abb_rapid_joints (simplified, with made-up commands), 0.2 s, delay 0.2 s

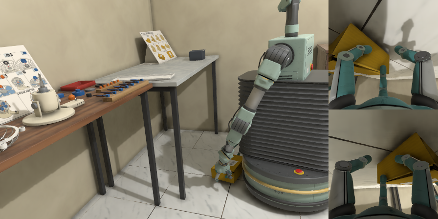R joints 10 9 -27 40 57 -31 -99, 385 -152 70, 32 32 -89, -12 95 30, 61, tips 0 -39 146, 33 19 147, -33 19 147. L joints 23 18 -83 40 66 -10 -66, 385 155 70, 32 -31 -90, 12 95 -29, 60, tips 0 38 147, 33 -19 147, -33 -19 146. Torso joints 22. Base. Camera -262 1522 1029, 58 -76 -30, -81 -58 -10
T_ROB_R: MoveAbsJ [10.3,9.0,-27.1,39.9,57.1,-31.0,-98.7], v10, fine, tool0;
T_ROB_R: g_MoveTo 61.0;
T_ROB_R: Set_thumb [0.0,-38.6,146.5];
T_ROB_R: Set_index [33.2,19.3,146.9];
T_ROB_R: Set_middle [-33.2,19.3,146.7];
T_ROB_L: MoveAbsJ [23.4,18.3,-82.6,40.0,65.5,-10.3,-65.9], v10, fine, tool0;
T_ROB_L: g_MoveTo 60.5;
T_ROB_L: Set_thumb [0.0,38.1,146.7];
T_ROB_L: Set_index [33.0,-18.8,146.8];
T_ROB_L: Set_middle [-33.3,-19.5,146.4];
Set_torso [22.0];
Set_base [0.0,0.0,0.0];

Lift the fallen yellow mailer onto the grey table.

T_ROB_R: MoveAbsJ [8.8,9.0,-26.5,44.5,52.8,-32.9,-92.8], v100, fine, tool0;
T_ROB_R: g_MoveTo 69.3;
T_ROB_R: Set_thumb [0.0,-38.9,146.3];
T_ROB_R: Set_index [33.8,31.2,147.2];
T_ROB_R: Set_middle [-35.2,25.3,146.7];
T_ROB_L: MoveAbsJ [20.8,18.8,-74.6,44.4,55.4,-14.6,-59.3], v200, fine, tool0;
T_ROB_L: g_MoveTo 68.9;
T_ROB_L: Set_thumb [0.0,38.2,146.7];
T_ROB_L: Set_index [33.2,-31.6,146.8];
T_ROB_L: Set_middle [-35.1,-24.9,146.7];
Set_base [-0.1,0.0,0.0];
